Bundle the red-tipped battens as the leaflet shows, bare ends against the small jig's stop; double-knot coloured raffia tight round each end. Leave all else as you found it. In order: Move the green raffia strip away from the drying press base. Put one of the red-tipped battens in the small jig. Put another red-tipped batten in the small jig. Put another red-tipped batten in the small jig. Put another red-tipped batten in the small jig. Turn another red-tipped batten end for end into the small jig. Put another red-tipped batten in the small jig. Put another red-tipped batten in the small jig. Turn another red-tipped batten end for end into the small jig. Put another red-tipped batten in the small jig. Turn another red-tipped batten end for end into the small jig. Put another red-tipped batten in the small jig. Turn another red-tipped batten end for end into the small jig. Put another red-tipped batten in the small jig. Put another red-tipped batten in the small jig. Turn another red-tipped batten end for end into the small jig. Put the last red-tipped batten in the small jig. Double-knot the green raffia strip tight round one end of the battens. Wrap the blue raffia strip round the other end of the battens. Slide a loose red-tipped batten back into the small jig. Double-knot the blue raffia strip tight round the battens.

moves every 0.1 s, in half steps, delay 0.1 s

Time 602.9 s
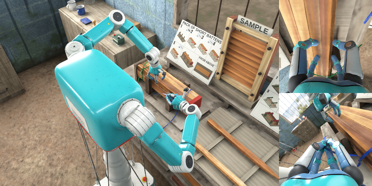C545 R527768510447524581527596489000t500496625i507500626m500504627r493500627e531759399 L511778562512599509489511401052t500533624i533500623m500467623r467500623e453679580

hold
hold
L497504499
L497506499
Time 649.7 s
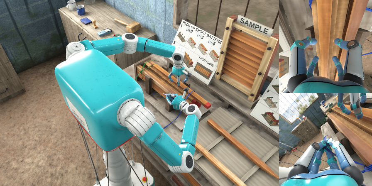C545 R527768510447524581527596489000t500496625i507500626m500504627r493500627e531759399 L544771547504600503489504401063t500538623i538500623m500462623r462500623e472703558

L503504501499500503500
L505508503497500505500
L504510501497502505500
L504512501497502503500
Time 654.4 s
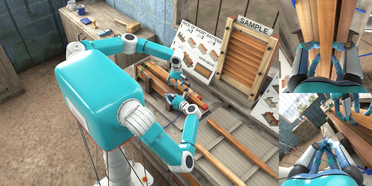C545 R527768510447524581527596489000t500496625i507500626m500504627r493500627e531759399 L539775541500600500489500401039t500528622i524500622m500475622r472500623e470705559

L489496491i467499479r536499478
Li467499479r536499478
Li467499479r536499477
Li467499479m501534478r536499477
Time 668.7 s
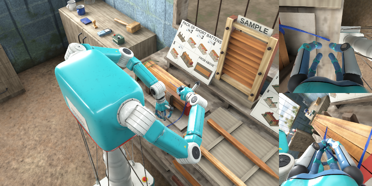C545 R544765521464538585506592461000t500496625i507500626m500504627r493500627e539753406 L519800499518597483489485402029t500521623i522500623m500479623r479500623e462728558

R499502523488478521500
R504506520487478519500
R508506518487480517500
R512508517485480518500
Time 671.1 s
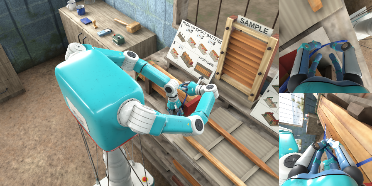C545 R546768529430537561495583444000t500496625i507500626m500504627r493500627e546740435 L537802500513597477440489420033t500524623i524500623m500478623r477500623e470725545

hold
L501498502
Lm500497500
L503506501
L504516499
L504520499m500496501
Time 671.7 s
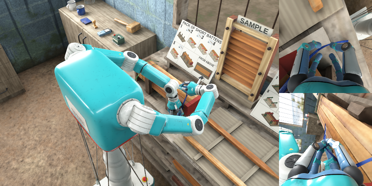C545 R546768529430537561495583444000t500496625i507500626m500504627r493500627e546740435 L537802500514596478441490420032t500524623i524500623m500478623r477500623e470726544

L506520500501500502500
L506520500m500495501
L504518501
L503512501
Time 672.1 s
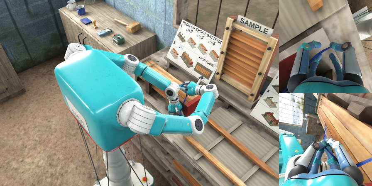C545 R546768529430537561495583444000t500496625i507500626m500504627r493500627e546740435 L538807499513597478441490420033t500524623i524500623m500478623r477500623e470728539

hold
Lm500495501
hold
L502498506t500496500i496500500m500502500r504500500
Lt500495500i495500500m500505500
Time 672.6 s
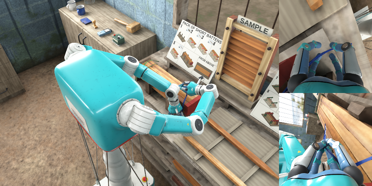C545 R546768529430537561495583444000t500496625i507500626m500504627r493500627e546740435 L538808498513597478441490420034t500524623i524500623m500476623r477500623e470729538

Lt500495500i495500500m500505500r505500500
L499498504t500495500i495500500m500505500r505500500
L499496503t500495500i495500500m500505500r505500500
Lt500495500i495500500m500505500r505500500
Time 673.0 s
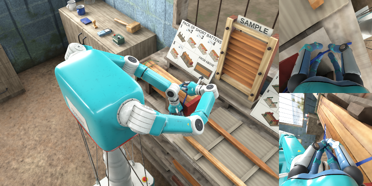C545 R546768529430537561495583444000t500496625i507500626m500504627r493500627e546740435 L538808499513597478441490420021t500517623i518500623m500483623r482500623e470729538

Lt500495500i494500500m500505500r505500500
Lt500495500i494500500m500505500r505500500
Lt500495500i494500500m500505500r505500500
Lt500495500i494500500m500506500r505500500
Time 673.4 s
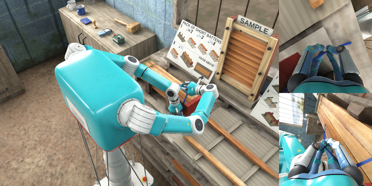C545 R546768529430537561495583444000t500496625i507500626m500504627r493500627e546740435 L538808499513597478441490420009t500511623i512500624m500488623r487500623e470729538

Lt500495500i494500500m500506500r505500500
Lt500495500i494500500m500506500r506500500
Lt500494499i492500501m500508501r506500499
Lt500493499i491500500m500509500r508500500
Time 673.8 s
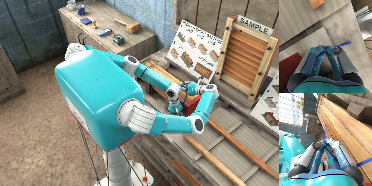C545 R546768529430537561495583444000t500496625i507500626m500504627r493500627e546740435 L538808499513597478441490420002t500508625i508500625m500493625r491500625e470729538

Lt500492499i490500499m500509499r509500501
Lt500491498r510500499
Lt500491495i487500494m500512495r512500494
Lt500484491i477500489m500522489r522500489
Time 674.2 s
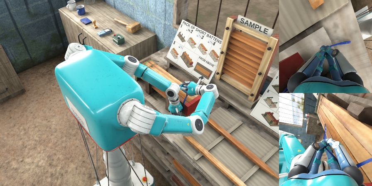C545 R546768529430537561495583444000t500496625i507500626m500504627r493500627e546740435 L538808499513597478441490420000t500507627i506500628m500494628r493500628e470729538

Lt500479487i470500482m500530482r530500483
Li470500481m500530481r530500482
Lr530500482
Lt500481488i469500481
hold
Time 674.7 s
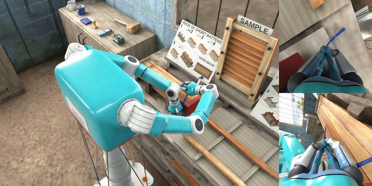C545 R546768529430537561495583444000t500496625i507500626m500504627r493500627e546740435 L538808499513597478441490420000t500505625i506500628m500495627r494500628e470729538

hold
R496496495501500497500 L486488494498492501500e499492521
R495494491504502494500 L473480488497482503500
R493496490504502494500 L469476489497480505500
R493494490505502496500 L469478487497480505500
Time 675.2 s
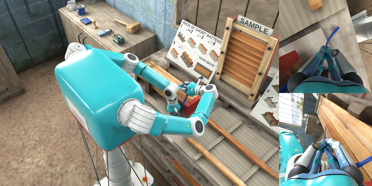C545 R545768528431538562497584445000t500496625i507500626m500504627r493500627e546741433 L535806498513597478448488416000t500505625i506500628m500495627r494500628e470727542

R494496489505502496500 L469478489496482508500
R495496491506502494500 L467480490497484509500
R493494492506502494500 L467480490497484509500
R493494490505502496500 L469480487495484512500
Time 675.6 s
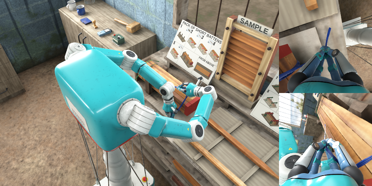C545 R544768526434538564500586449000t500496625i507500626m500504627r493500627e546744429 L528802496511597477460483410000t500505625i506500628m500495627r494500628e468726548

R493494490505502496500 L467482488495484512500
R494496489505502496500 L467484488495486510500
R494496489505502496500 L467486488495486510500e494496514
R493496492504502494500 L467486483493486511500
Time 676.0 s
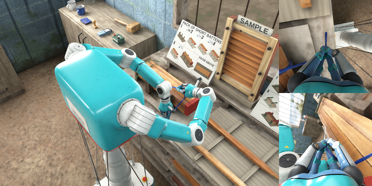C545 R543767524436538567501588452000t500496625i507500626m500504627r493500627e545746425 L521799493506597475473477407000t500505625i506500628m500495627r494500628e466726552

R494496496503500497500 L467488483493486511500
L470490485495488510500
L480492490496492506500
hold
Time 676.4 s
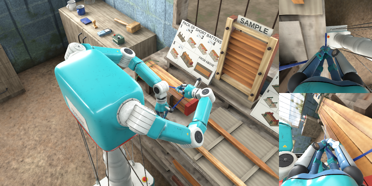C545 R542767524436538567503588453000t500496625i507500626m500504627r493500627e544747423 L514796490501596471484472405000t500505625i506500628m500495627r494500628e464726555

L497498499500500500500
hold
L497498497
L491500492498500501500
L481502487499500503500
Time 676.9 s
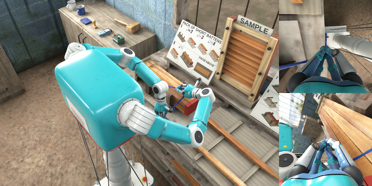C545 R542767524436537567503588453000t500496625i507500626m500504627r493500627e544747423 L514796490501596471484471406000t500505625i506500628m500495627r494500628e464726555

L478502484499502503500
L478500484497502503500
hold
R499498498 L495498497
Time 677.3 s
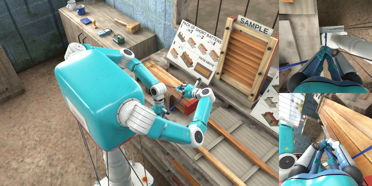C545 R542767524436537567503588454000t500496625i507500626m500504627r493500627e544747423 L509797487499595469484469406000t500505625i506500628m500495627r494500628e463728555

hold
hold
L494498496
L489500491
L486502488
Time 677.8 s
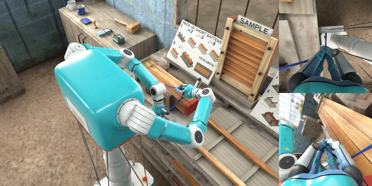C545 R542767524436537567503588454000t500496625i507500626m500504627r493500627e544747423 L509797486498595469484469406000t500505625i506500628m500495627r494500628e463728555

L488502489
L491500492
hold
hold
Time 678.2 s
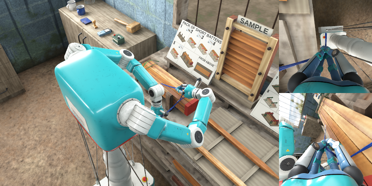C545 R542767524436537567503588453000t500496625i507500626m500504627r493500627e544747423 L506798484499595469484469406000t500505625i506500628m500495627r494500628e462729555

hold
L492498494
L486500488
L488500489
hold
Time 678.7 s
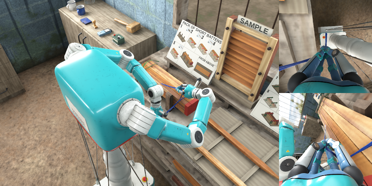C545 R543767524436537567503588453000t500496625i507500626m500504627r493500627e544747423 L505798483499595469484469406000t500505625i506500628m500495627r494500628e462730555

hold
hold
L492500494
L488502489
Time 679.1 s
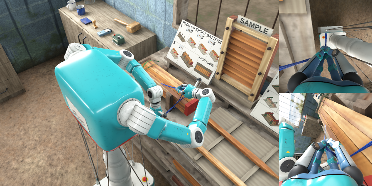C545 R543767524436537567503588453000t500496625i507500626m500504627r493500627e544747423 L504798483499595469484469406000t500505625i506500628m500495627r494500628e462730555

L491502492
hold
L497498499
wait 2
L492500494
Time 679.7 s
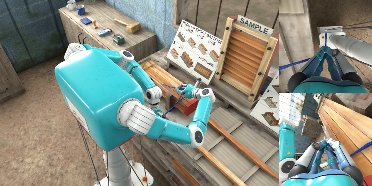C545 R543767524436537567503588453000t500496625i507500626m500504627r493500627e544747423 L503799482499595469484469406000t500505625i506500628m500495627r494500628e462731554

L488500489e504498499
L491500490
hold
hold
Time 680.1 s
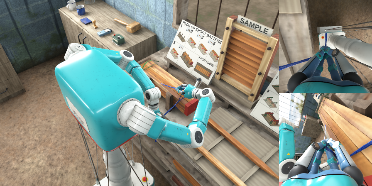C545 R542767524436537567503588453000t500496625i507500626m500504627r493500627e544747423 L502799480499595469484469406000t500505625i506500628m500495627r494500628e462730554

hold
R494492496506500494500 L511496509499502498500
R491488490511502488500 L525494519497502497500
R488484483516502484500 L531494524497502497500
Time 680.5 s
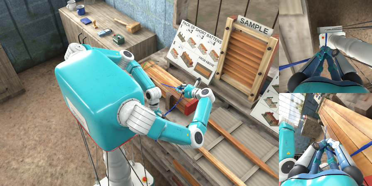C545 R542766523438537569506590456000t500496625i507500626m500504627r493500627e544747422 L503799482499595468483468407000t500505625i506500628m500495627r494500628e462730554

R485480480521502481500 L530494522497502497500
R481478481522500478500 L533492523499502496500
R481478481524500476500 L531492524499502496500
R483478480523500474500 L530494522496502495500
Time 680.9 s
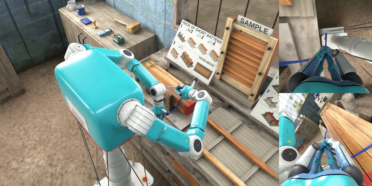C545 R539763520444536575520593470000t500496625i507500626m500504627r493500627e542751414 L510798487500594466481467408000t500505625i506500628m500495627r494500628e462729555

R483480478521500472500 L528494521
R481480479521498472500 L516496512
R481478481521496472500 L505496503499500498500
R481478481520496470500
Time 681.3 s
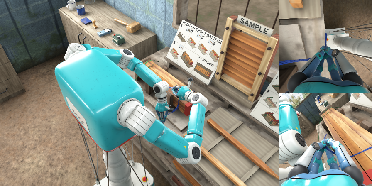C545 R535759516451535580539591485000t500496625i507500626m500504627r493500627e540753406 L515798490502594465480466408000t500505625i506500628m500495627r494500628e463728555

R481478481520496470500
R481480481520494470500e499498471 L499498498
R484480482516496472500e500496475
R488488489509498482500
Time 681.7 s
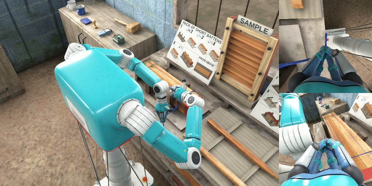C545 R532754512456534583560580499000t500496625i507500626m500504627r493500627e538754400 L516798490502593464480466408000t500505625i506500628m500495627r494500628e462729556

hold
hold
hold
R499496498
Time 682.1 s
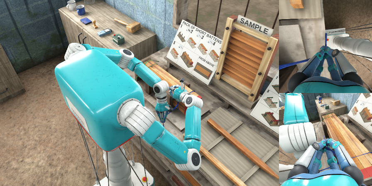C545 R531754511457534584564577501000t500496625i507500626m500504627r493500627e538753398 L516798490502593464480466408000t500505625i506500628m500495627r494500628e462729556

hold
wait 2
L492504494497502499500
L486512488496502499500
L484516484493500498500
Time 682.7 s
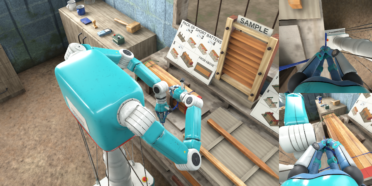C545 R531754511457534584563577501000t500496625i507500626m500504627r493500627e538753398 L514799489502593463479464409000t500505625i506500628m500495627r494500628e462729556

L485516486493500498500
L486516488495502497500
L486516488495502497500
L485518486495500497500
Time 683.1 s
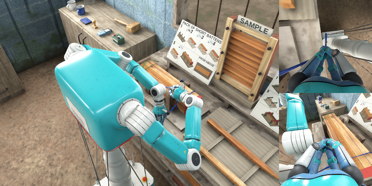C545 R531754511457534584563577501000t500496625i507500626m500504627r493500627e538753398 L512802487503591459478461411000t500505625i506500628m500495627r494500628e459733556

L486520488495500497500
L484522488e492512496
L486522488497500499500e494510496
L488514489
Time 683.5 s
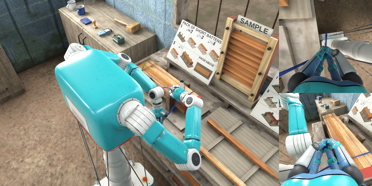C545 R531754511457534583563577501000t500496625i507500626m500504627r493500627e538754398 L510807485505590456477458412000t500504625i506500628m500495627r494500628e457736555

L488506489
hold
hold
L489504491
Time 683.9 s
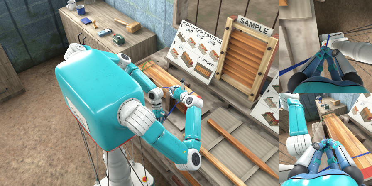C545 R531754511457534584563578501000t500496625i507500626m500504627r493500627e538754398 L510808484506589456477458412000t500504625i506500628m500495627r494500628e457736555

hold
hold
hold
hold
hold
